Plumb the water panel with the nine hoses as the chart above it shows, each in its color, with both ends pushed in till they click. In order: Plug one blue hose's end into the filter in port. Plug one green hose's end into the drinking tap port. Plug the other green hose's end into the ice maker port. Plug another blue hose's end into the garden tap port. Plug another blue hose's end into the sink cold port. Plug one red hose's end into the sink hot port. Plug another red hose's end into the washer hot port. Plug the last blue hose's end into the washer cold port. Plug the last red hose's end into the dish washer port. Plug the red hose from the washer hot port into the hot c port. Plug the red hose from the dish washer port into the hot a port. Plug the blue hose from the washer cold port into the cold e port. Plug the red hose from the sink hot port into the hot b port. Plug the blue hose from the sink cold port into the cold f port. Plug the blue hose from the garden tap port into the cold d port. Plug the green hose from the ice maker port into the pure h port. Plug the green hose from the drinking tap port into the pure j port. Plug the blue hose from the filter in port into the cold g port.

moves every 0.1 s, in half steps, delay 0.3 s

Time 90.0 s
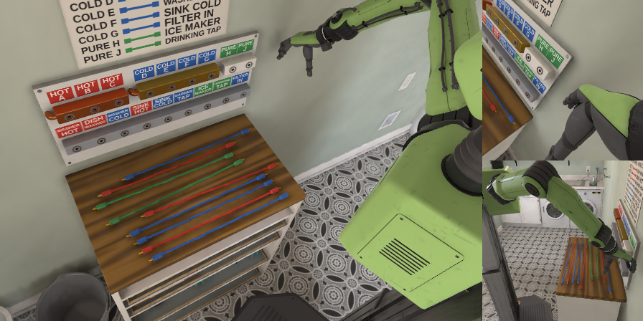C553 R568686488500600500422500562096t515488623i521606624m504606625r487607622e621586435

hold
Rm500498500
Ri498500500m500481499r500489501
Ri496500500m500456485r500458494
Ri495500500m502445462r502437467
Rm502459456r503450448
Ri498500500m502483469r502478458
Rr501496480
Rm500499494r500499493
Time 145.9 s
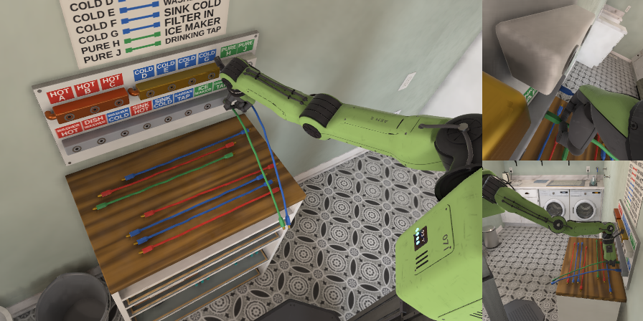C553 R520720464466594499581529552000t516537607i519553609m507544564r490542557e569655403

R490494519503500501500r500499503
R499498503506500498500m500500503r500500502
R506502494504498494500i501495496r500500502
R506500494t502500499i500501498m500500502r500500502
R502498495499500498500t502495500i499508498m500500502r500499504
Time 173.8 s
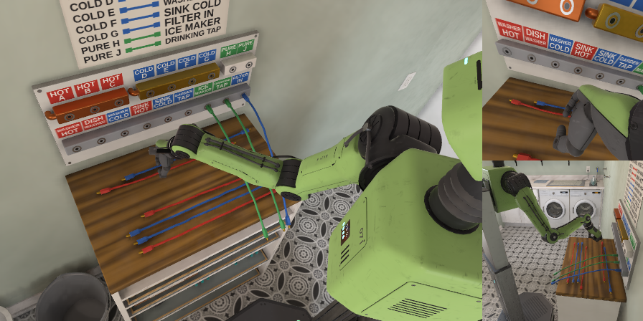C553 R461728402482595474467519592009t517530607i518564608m507543574r490540566e552686376

hold
hold
hold
hold
hold
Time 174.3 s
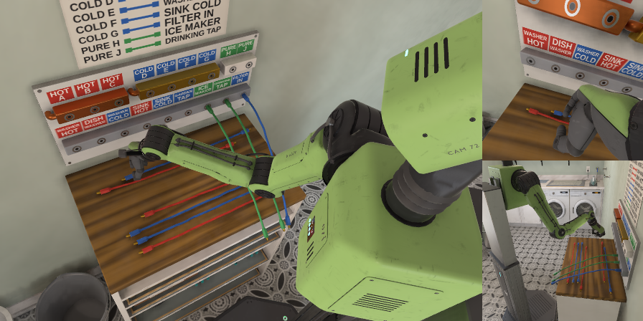C553 R452727399482595474464519591009t517530607i518564608m507543574r490540566e543686376

R500500500
hold
hold
hold
R490524520506494504500t500503500i500497500
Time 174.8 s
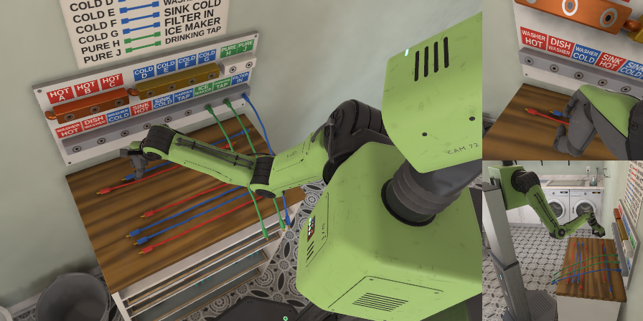C553 R452728399482595474464519592009t517530607i518564608m507543574r490540566e543686376

R486546543512488509500t501505498i501495498r500500499
R486558556514484510500t500502500i500497500r501500500
R488560560517484511500t500504498i501496498r500500499
R489564557515484512500t501509496i502491496m500500497r500500497
R492566550513486512500t500499500i500499500m499500500r499500500
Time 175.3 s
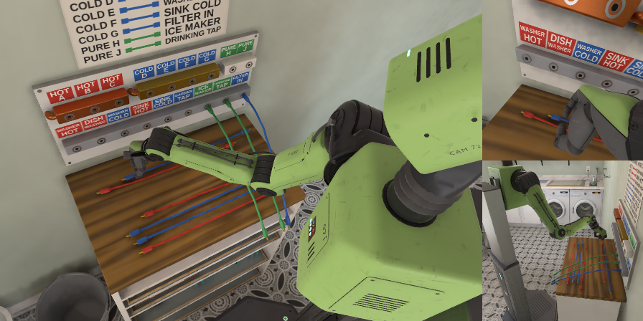C553 R450736407479596479457511590004t518533606i518561607m507543574r490540566e543685378

R497564533507490508500i499504503m499500501r500500501
R502558516t499495503m500500502r500500502
R502534506501498502500i499503501
R501510502
R503500501
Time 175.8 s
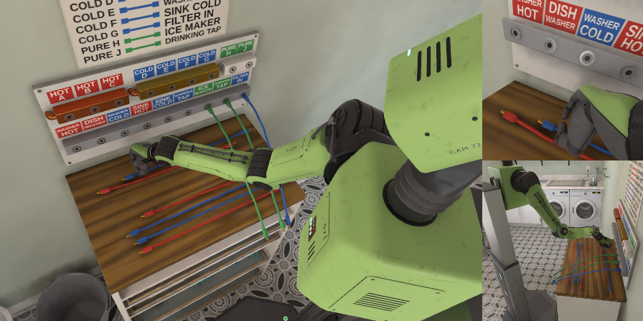C553 R448753417474595485448500585003t518533606i518560608m506543574r490540566e539683380

R503500501
hold
hold
hold
R501498502
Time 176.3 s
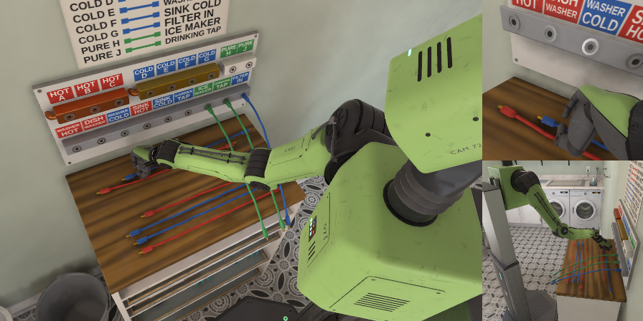C553 R448754417474595485447499585004t517533607i518561608m506543574r490540566e539683380

hold
R500500500
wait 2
R499512498t500498500i500501500
R497524497
R497528499498498501500t500499500
R497524499t500496500i499504500
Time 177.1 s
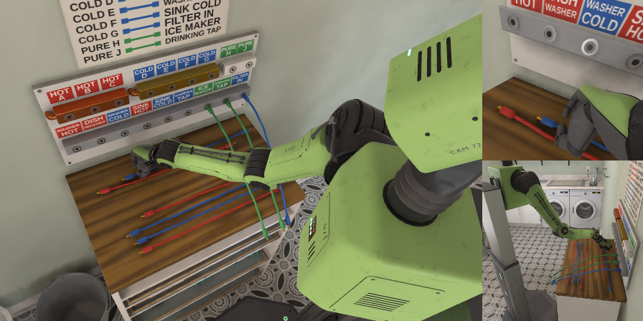C553 R448754418474595485447499585004t517533607i518561608m506543574r490540566e538683379

R500514500t499488500i498512500
Rt499488501i498513500
Rt499488502
Rt499492500
Rt499494499
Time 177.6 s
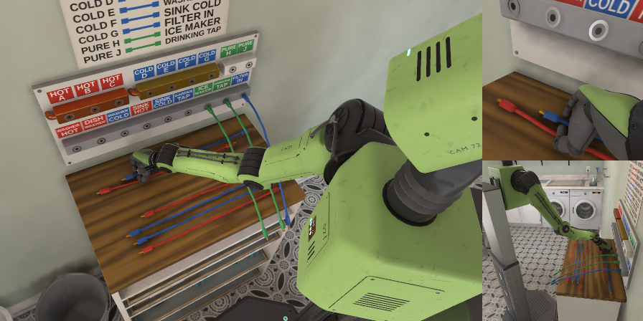C553 R447760417474595484447500585016t517525606i517570608m506543574r490540566e535682379

R502500499t499496499
R500492500
R500484500
R501484502t500501499
R503494501500500500500t500502500
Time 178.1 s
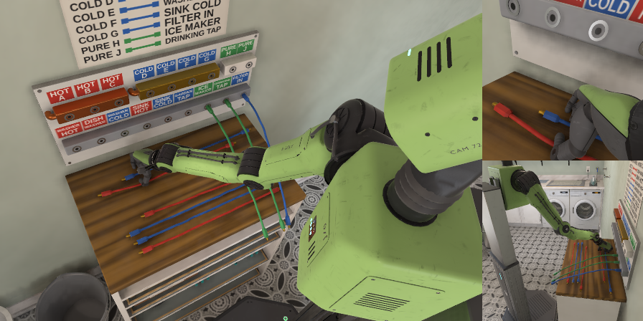C553 R448760417474595484447500585028t516516607i516576608m506543574r490540566e535682379

hold
Rt501504500i501496500
Rt502512500i502488500
Ri501488500
Rt501509500
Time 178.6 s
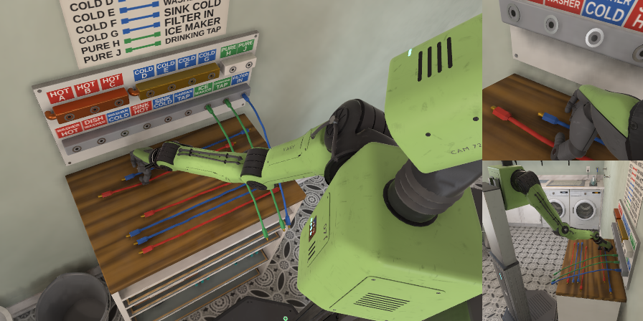C553 R448757417474595484447500585027t516517607i516576608m506543574r490540566e537683379

Ri500495500
Rt500504500
Rt499499498i501493497m500500499r500500499
Rt500498500i500499500m500500501r500500501
Rt500500499i500498499m500501500r500500501
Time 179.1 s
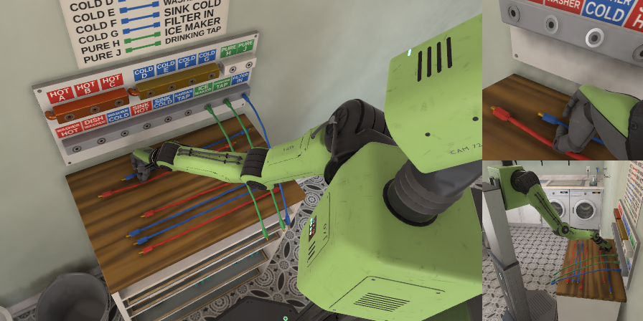C553 R448757417474595484447499585007t518531607i518562608m506543574r490540566e537683379

Rt501510496i501493496m500500498r500500498
Rt500502499i500499500m499500500r500500499
R498510501t500500501i499504502m500500501
R500522500i499506503r500500501
R499522498r500500501
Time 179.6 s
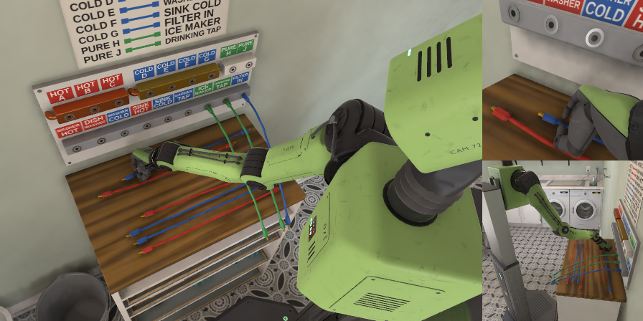C553 R448757417474595484447499585000t518535604i519555605m507543573r490540565e537683379

R499514498
R500508500500500500500
hold
hold
Rt501504501i501496500
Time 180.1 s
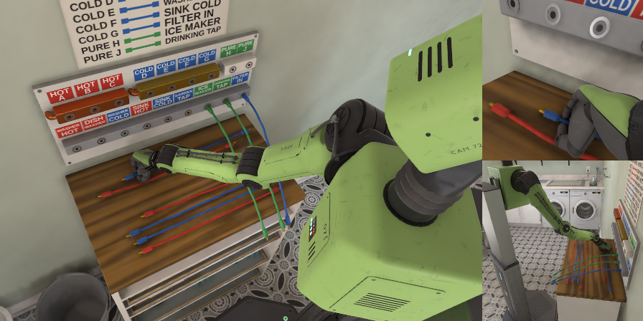C553 R447761417474595484447500585004t517533606i518561608m507544574r490540566e533681379

Ri500495500
R503506503t501504500i500495500
Rt501504500i500495500
Ri501495500
Rt501498500i501495500
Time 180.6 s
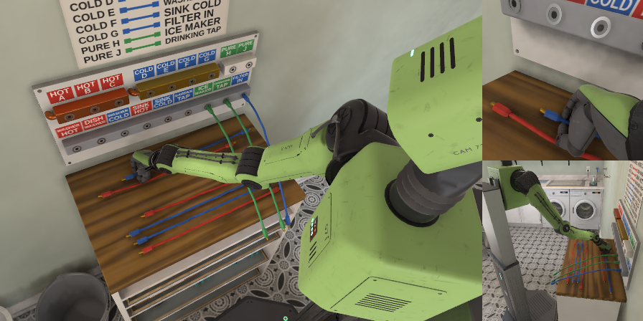C553 R447761417474595483447500584001t516535607i518557608m507544574r490540566e533681379

Ri501494498
Rt502505497i501494496
Rt503517491i503487490m500500497r500500497
Rt504525484i505480483
R501504504t504526483i505479482m500500497r500500497
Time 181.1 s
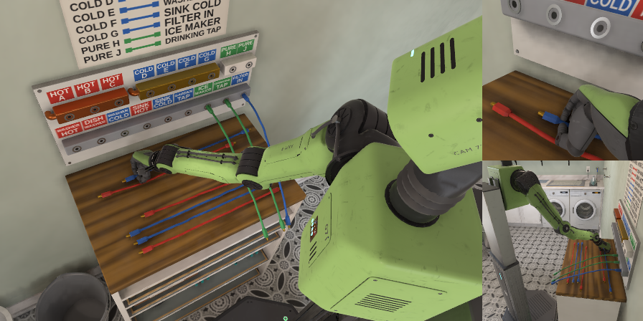C553 R447761417474595483447500584000t517533607i519552608m507544574r490540566e533681379

R499498504m500500497r500500497
R502488506m500500497
R502476506i505478482m500500497r500500497
R501464504502502499500t504524484i505479483m500500497r500501497
R501458502t503520488i504482487m500500497
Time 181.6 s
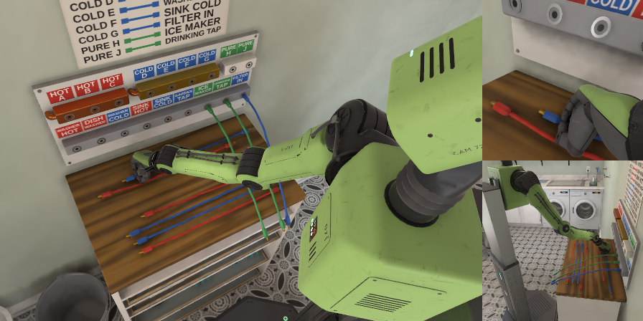C553 R447760416474595483447500585000t517536606i519552607m507544570r490540562e535682379

R500458500503502501500t502516491i503485490m500500497r500501497
R500474500t502513493i502488492m500500497
Rm500500497r500501498
Ri502488492m500501498
Rt502514493r500501499
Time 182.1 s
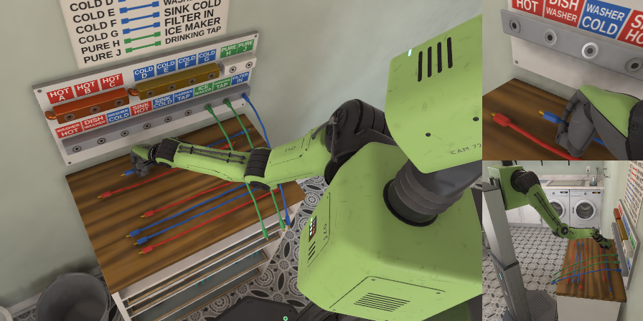C553 R448751417473595485448499585000t517536606i519552608m507544565r490541557e540684380

R501494496499500498500
R507468485496506495500r500501500
R514438474492512496500
R521414469492514503500t502515492i502486491
R524402466495514510500t503518490i503484489
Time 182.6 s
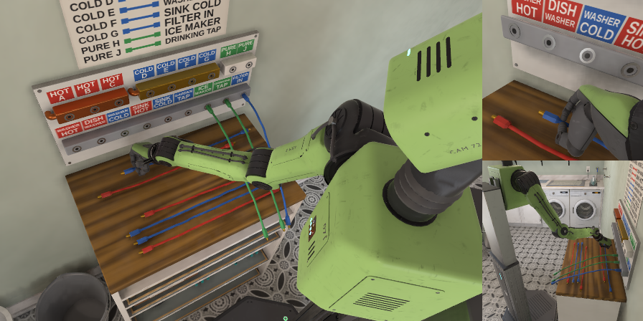C553 R448750417474595485448500586000t517536607i520553608m507545563r490543556e542684380

R526396465497510520500t503520488i504482487
R526392467499506528500t503522486i504480485
R526392467500502530500t504524483i505478482
R525390468501500527500t504526481i506477480
R518388472500500523500
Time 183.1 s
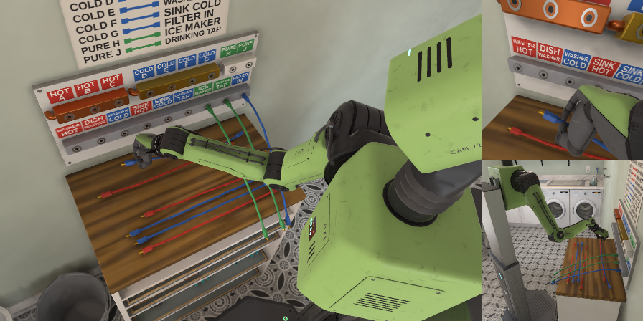C553 R453725409464592484458499591000t517536607i519553608m507545563r490543556e557686383

R508386480500504519500
R496386495500510513500
R488388509501514508500
R488400515501516504500
R492414518500516500500t504524483i505478482
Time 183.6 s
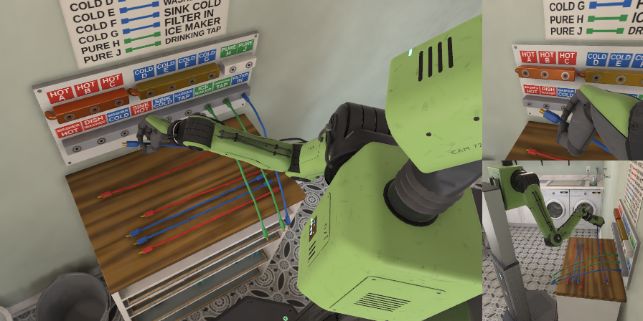C553 R457694403444582486462490592000t517537607i519552608m507545563r490543556e563683390

R495432517497514499500t503521487i504481486r500500499
R498446513498512501500t503520487
R500454513498510501500t502516491i503485490m500501499
R502458512499510498500t502514492i503487491
R502460510499510498500
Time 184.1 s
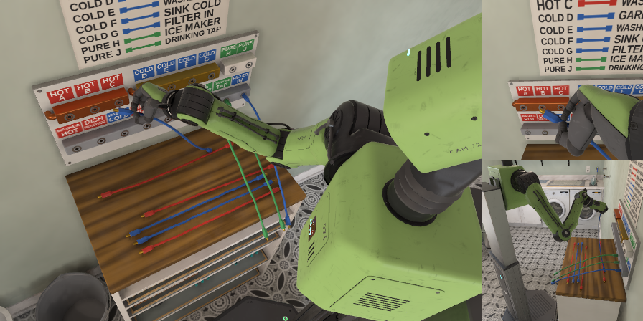C553 R455671407441580494475489596000t517536607i519553609m507545563r490543555e550678395

R502460510497510499500i503487491
R503460509498510501500m500499501r500500501
R503456509497510499500
R508446510496512499500
R510440511496514499500
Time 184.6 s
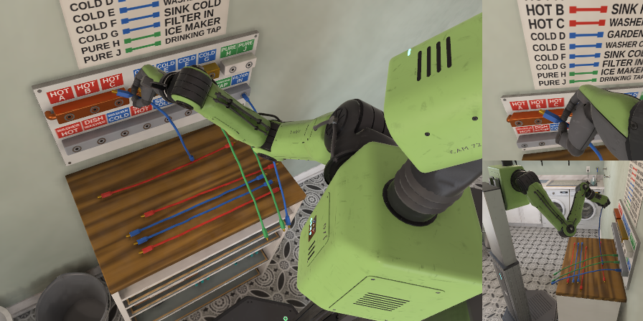C553 R455660410441580498484491598000t517536607i519553609m507546562r490543555e541674397

R507458508497510499500
hold
R500498500t502515491i503486490
Rt503518489i504484488
Rt503521486i504481485 B499500500
